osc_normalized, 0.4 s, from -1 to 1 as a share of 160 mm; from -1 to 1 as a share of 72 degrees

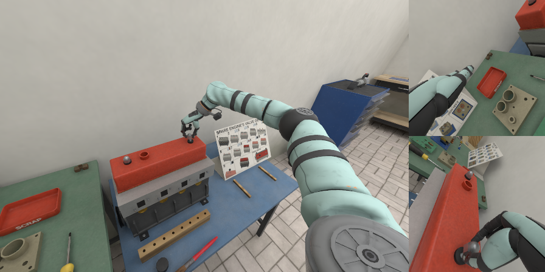R 589 -309 1058, 0 0 -100, 50 87 0, 7, tips 13 26 104, 13 54 104, 6 37 53. L 438 325 1106, -1 1 -100, -98 21 1, 25, tips 46 -87 63, 22 -120 81, 4 -129 86. Base. Head -34 30. Camera 119 -49 1423, 67 -48 -56, -55 -83 5

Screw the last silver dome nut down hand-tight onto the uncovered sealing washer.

[0.006, 0.000, -0.033, -0.003, -0.003, -0.001, 1.00, 0.000, 0.000, 0.000, 0.000, 0.000, 0.000, 0.000, 0.000, 0.000, -0.004, -0.001, 0.002, 0.000, 0.000, 0.000, 0.40, 0.000, 0.000, 0.000, 0.000, 0.000, 0.000, 0.000, 0.000, 0.000, 0.000, 0.000, 0.000, 0.000, 0.000]
